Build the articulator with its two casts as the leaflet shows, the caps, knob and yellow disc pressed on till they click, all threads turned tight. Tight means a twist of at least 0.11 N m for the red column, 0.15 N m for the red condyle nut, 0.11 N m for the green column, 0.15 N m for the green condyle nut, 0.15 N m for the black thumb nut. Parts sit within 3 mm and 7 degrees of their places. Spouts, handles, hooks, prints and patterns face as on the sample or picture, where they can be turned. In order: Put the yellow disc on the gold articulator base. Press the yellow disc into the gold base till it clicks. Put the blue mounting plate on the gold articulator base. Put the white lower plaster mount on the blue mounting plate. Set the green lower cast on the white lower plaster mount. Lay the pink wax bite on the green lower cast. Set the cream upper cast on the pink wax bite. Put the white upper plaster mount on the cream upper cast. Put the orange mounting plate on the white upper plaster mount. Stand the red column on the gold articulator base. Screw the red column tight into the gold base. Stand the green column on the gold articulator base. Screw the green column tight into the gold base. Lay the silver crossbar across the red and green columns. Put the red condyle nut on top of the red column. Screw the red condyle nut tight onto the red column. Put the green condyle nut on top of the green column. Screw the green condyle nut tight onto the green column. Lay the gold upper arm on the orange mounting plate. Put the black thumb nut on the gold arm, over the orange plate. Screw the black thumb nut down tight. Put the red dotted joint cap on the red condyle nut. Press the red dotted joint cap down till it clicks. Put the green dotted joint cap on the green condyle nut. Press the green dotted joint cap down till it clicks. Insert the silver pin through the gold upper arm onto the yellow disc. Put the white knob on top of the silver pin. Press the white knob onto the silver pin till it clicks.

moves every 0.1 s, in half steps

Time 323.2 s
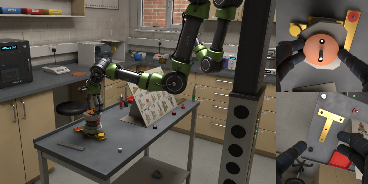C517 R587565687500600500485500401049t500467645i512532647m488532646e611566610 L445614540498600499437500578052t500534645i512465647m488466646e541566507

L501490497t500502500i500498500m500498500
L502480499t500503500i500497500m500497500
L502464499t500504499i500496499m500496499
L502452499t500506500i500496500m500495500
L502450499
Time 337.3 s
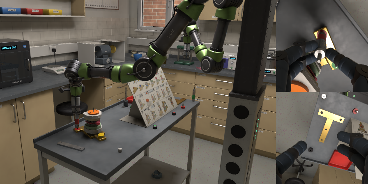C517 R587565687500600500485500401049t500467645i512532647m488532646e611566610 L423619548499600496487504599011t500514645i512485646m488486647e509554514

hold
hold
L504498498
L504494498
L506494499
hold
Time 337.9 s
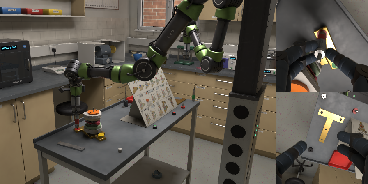C517 R587565687500600500485500401049t500467645i512532647m488532646e611566610 L423619548499600496487504599011t500514645i512485646m488486647e510554514

hold
L504496498
L504496498
hold
hold
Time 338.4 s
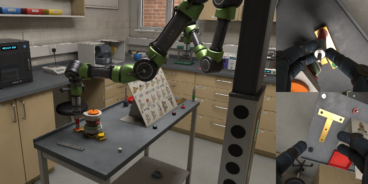C517 R587565687500600500485500401049t500467645i512532647m488532646e611566610 L423619548499600496487504599011t500514645i512485646m488486647e510554514

hold
hold
L500496500i500503499m500503499
hold
L499498498
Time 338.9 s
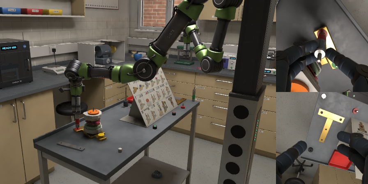C517 R587565687500600500485500401049t500467645i512532647m488532646e611566610 L423619548499600496487504599011t500514645i512485646m488486647e510554514

L502500499
L502502499
L502502499
L502504499
L502504499
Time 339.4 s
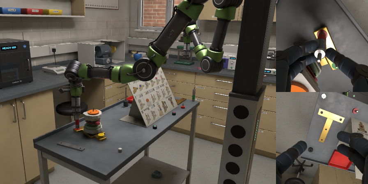C517 R587565687500600500485500401049t500467645i512532647m488532646e611566610 L423620548499600496487504599011t500514645i512485646m488486647e510554514

L504504498
hold
L504500498
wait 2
L504498498500524500500
L505500497500550500500
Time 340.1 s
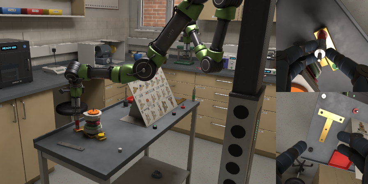C517 R587565687500600500485500401049t500467645i512532647m488532646e611566610 L423620548499600496490504599011t500514645i512485646m488486647e509554514

L505500497500582500500
L505500496500604500500
L505498496500618500500
L505498496500624500500
L505498496500626500500
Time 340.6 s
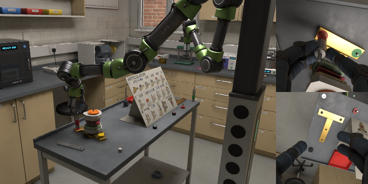C517 R587565687500600500485500401049t500467645i512532647m488532646e611566610 L423621548495600497559505581011t500514645i512485646m488486646e498545516

L504498494499624498500
L505498496501608497500
L503498496501588497500
L503498496501554497500
L503498496500528500500
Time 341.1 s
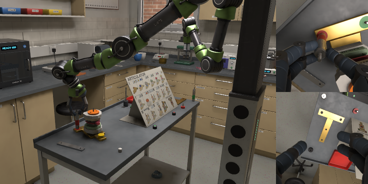C517 R587565687500600500485500401049t500467645i512532647m488532646e611566610 L423621547496600501598504520011t500514645i512485646m488486646e486532522

hold
hold
L504498498
hold
hold
L502498499498484501500t500498500i500501500m500501500
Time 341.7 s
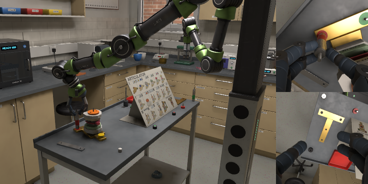C517 R587565687500600500485500401049t500467645i512532647m488532646e611566610 L423621547496600501599504516011t500514645i512485646m488486646e486532522

L500496500496464502500t500501500i500500501m500501500
L498494501495426503500t500502500i500498500m500498500
L498490501495392504500t500502500i500497500m500497500
L501488502497368504500t500502500
L503490501499356503500t500500499i500499500
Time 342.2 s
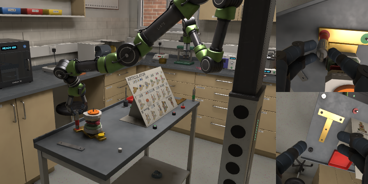C517 R587565687500600500485500401049t500467645i512532647m488532646e611566610 L422620548495600495575507566018t500518646i512483647m488484647e494541518

L503494501501352502500
L503498501501356502500
L503500501503374501500
L503500501503400501500
L502500499503438501500
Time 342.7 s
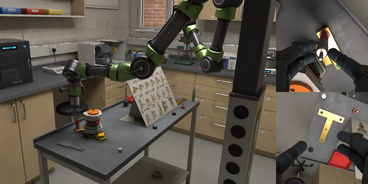C517 R587565687500600500485500401049t500467645i512532647m488532646e611566610 L422619548501600492487508599018t500518645i512482647m488483647e508553514

hold
L502500499500490500500t500501500m500499500
hold
hold
hold
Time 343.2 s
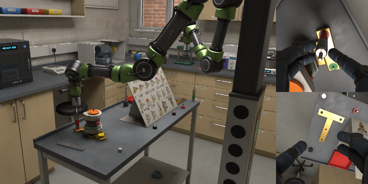C517 R587565687500600500485500401049t500467645i512532647m488532646e611566610 L422620548502600493474507596019t500519645i512482647m488482647e510554514

L504498498500514500500i500501500m500501500
L504498498500534500500t500496499i500503499m500504499
L504498498500574500500t500497500i500503500m500504500
L504498498500610500500t500498500i500501500m500501500
L504498498500634500500t500496499i500503499m500503499
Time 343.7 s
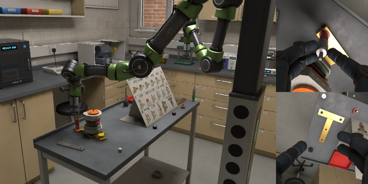C517 R587565687500600500485500401049t500467645i512532647m488532646e611566610 L423620548498600492519508598015t500517645i512485646m488485647e505551515

L504498498502644499500t500495498i500504499
L504498498502648499500t500494498i500505499m500504499
L504496498501648497500m500503499
L505496496499648498500
L505496496499648498500m500503499
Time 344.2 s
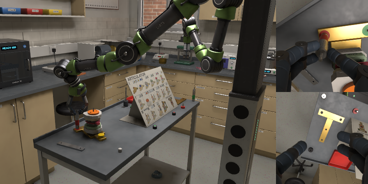C517 R587565687500600500485500401049t500467645i512532647m488532646e611566610 L423620548492600498595508529011t500516645i512488646m488487646e491538521

L503496496499648498500t500494498i500501499
L502496495499648498500
L502496495499648498500
L500496496500648500500
L501496497498648501500
